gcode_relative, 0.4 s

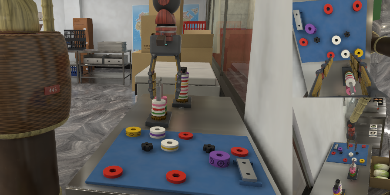R 552 161 169, 0 1 -100, -94 -35 0, 62. Base. Camera 935 -570 361, -51 82 -25, 85 53 0

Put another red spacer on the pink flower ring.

G91 G1 X51.7 Y-72.9 Z-31.0 A0.2 B-0.2 C-0.5 S62.2
